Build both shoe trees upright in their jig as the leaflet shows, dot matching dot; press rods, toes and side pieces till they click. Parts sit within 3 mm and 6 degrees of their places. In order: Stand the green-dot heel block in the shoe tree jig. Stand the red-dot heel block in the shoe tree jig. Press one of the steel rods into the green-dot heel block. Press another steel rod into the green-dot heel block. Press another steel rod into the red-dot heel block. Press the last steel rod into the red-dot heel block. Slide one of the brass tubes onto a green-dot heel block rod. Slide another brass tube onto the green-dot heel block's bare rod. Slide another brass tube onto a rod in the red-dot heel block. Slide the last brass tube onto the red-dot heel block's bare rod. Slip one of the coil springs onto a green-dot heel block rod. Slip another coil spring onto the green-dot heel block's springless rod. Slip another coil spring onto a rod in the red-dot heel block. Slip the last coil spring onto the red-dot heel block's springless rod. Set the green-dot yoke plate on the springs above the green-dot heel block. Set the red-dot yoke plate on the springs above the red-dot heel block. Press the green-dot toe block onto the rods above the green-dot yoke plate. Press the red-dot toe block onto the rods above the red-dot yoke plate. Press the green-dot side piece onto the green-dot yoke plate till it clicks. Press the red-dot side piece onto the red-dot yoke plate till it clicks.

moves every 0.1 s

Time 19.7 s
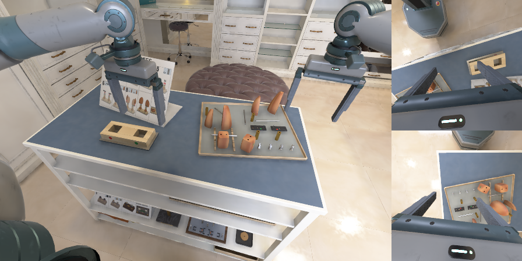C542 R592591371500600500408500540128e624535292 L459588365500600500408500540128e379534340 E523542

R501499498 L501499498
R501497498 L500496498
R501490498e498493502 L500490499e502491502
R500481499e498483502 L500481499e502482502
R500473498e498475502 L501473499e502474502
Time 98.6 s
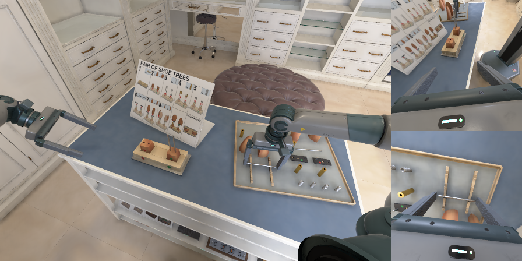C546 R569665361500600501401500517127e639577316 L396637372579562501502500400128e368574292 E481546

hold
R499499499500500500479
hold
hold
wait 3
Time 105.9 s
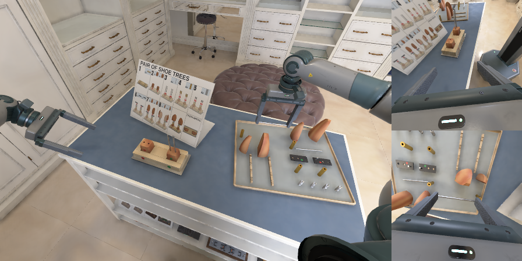C546 R581634394498600500402498518117e634570325 L396636372579562501502500400128e368574292 E481546

R452467494499497515500
R439483492498496519500
R433494491498496521500
R431501491498496522500
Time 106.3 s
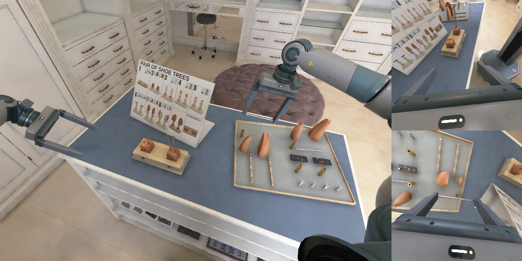C546 R562625392478597498403478514117e631571328 L396637372579562501502500400128e368574292 E481546

R432504491499496522500
R432503491499497522500
R432503491499497522500e485521507
R432503491499497522500e484524506
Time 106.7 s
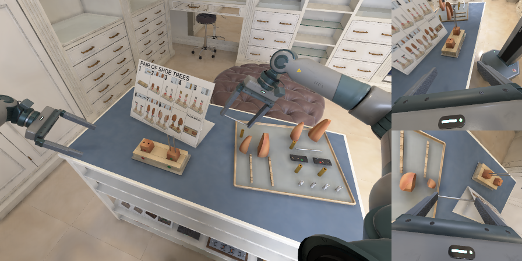C546 R537627389453588495412453510117e627577330 L396637372579562501502500400128e368574292 E481546

R432503492500497523500e481526507
R433503492500497523500
R434502492500497523500
R434501492501498522500
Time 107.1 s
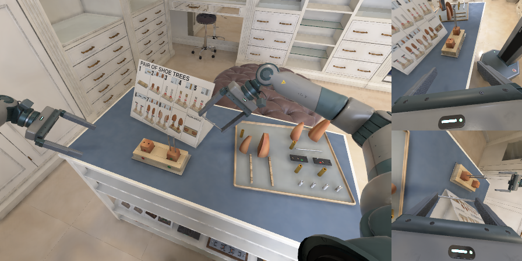C546 R513628387431572492428431507117e620587332 L396637372579562501502500400128e368574292 E481546

R434501492501498522500
R434500491501498522500
R434501491501498522500
R435500492501499522500
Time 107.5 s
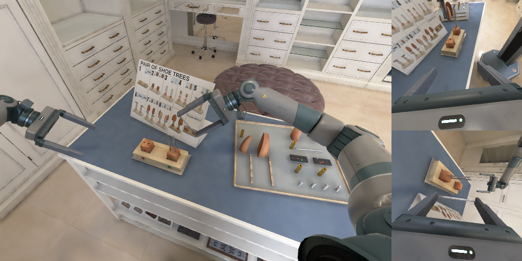C546 R489629384414550490449414504117e609601333 L396637372579562501502500400128e368574292 E481546

R436500492501499522500
R437500492501499522500
R437500492502500522500
R440500492502500521500
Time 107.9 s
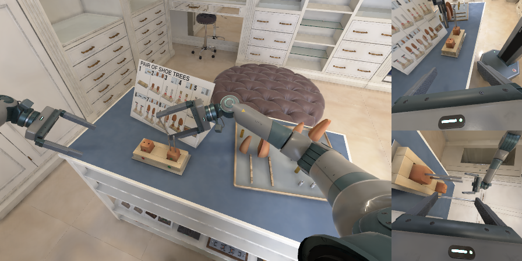C546 R466629382404525488474403502117e592618331 L396637372579562501502500400128e368574292 E481546

R445501493501500520500
R455502494501500516500
R466504494501500512500
R478505496501500508500e467517490
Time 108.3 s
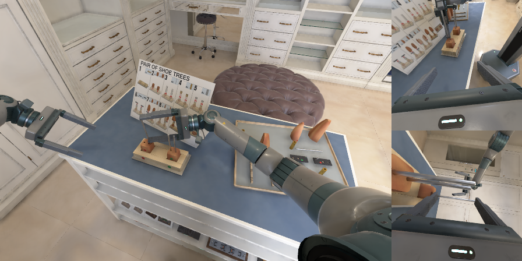C546 R449630380401504488495400500117e574630326 L397637372579562501502500400128e369574292 E481546

R488507497500500505500e471516488
R495506498e479512490
Re487506494
R500502499
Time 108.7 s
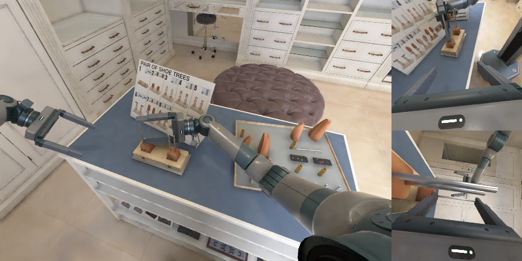C546 R445632380401500488500400500117e567634322 L397637372579562501502500400128e369574292 E481546

hold
hold
hold
hold
R501505500e491504496
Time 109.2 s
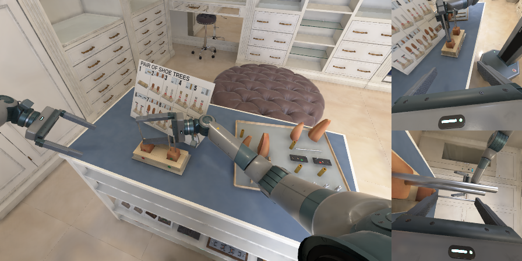C546 R445632380401500488500400500117e566634322 L396637372579562501502500400128e369574292 E481546

R501507500e487507494
R501510500e485508492
R501512500e486508492
R500514500e485508491
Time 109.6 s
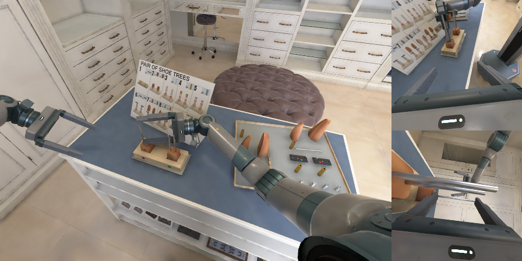C546 R445632381401500488500400500117e562637321 L396636373579562501502500400128e369574293 E481546

R500516501501501499500e485508490
R500500501500500500500e502497503
Re507496505
hold
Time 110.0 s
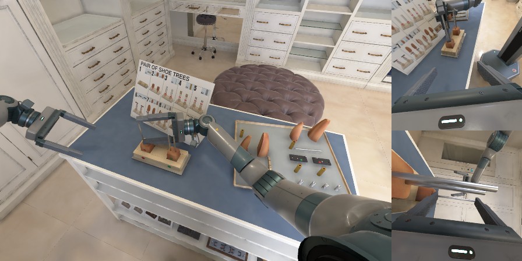C546 R445632381401499488501400501117e562637320 L396637373579562501502500400128e369575293 E481546

hold
R501501499502501500500
hold
hold
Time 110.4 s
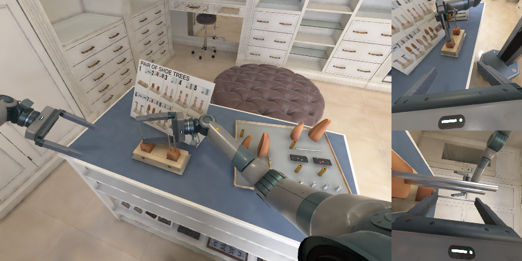C546 R445632380401500488500400500117e563637320 L397636372579562501502500400128e369574292 E481546

R501503500
R501504500
hold
hold
hold
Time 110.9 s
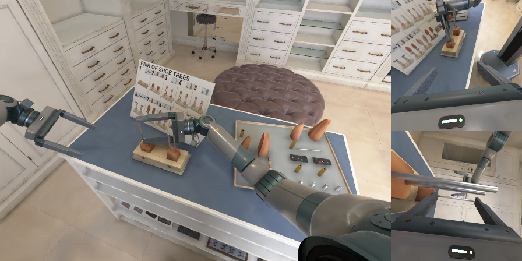C546 R445632381401500488500400500117e563637320 L396636372579562501502500400128e369574292 E481546

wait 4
R500505501
R500507501501500499500
R500509501
R500511501
R500513501e490504495
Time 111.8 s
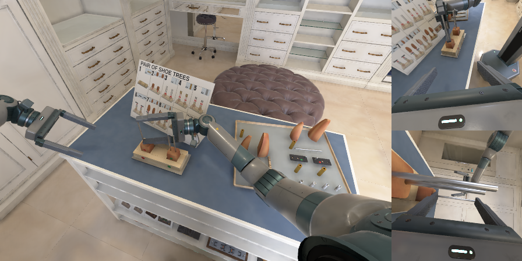C546 R445632381401500488500400500117e562636321 L396636373579562501502500400128e369574293 E481546

R500516502e486506492
R500518502e484508490
R500500501e503498503
Re508496506
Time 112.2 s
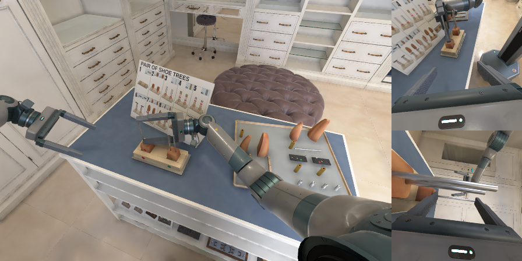C546 R445632382401500488500400500117e559638320 L396637373579562501502500400128e369575294 E481546

hold
hold
hold
hold
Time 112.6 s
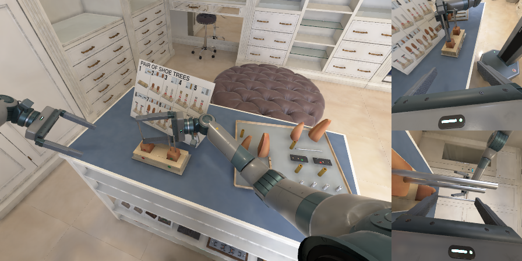C546 R445632381401500488500400501117e562637320 L397637372579562501502500400128e369574292 E481546

R501502500
R501504500
hold
hold
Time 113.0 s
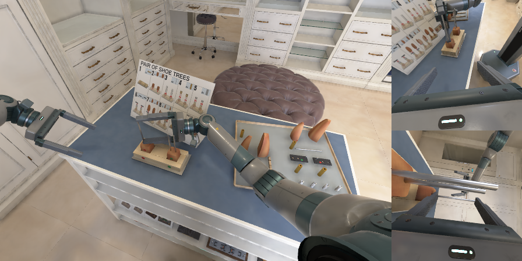C546 R445632381401500488500400500117e562637320 L396636372579562501502500400128e369574292 E481546

hold
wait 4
R501505500
R501507500
R502509500
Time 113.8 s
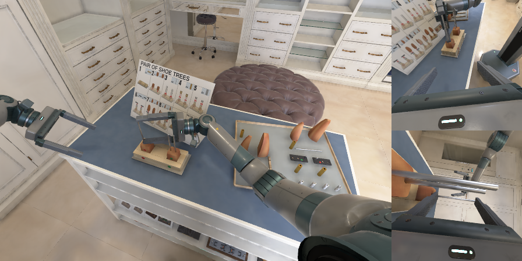C546 R445632381401500488500400500117e562637320 L396636373579562501502500400128e369574293 E481546

R502512500
R501514500
R501516501e493504495
R500500501500500500500e499499501
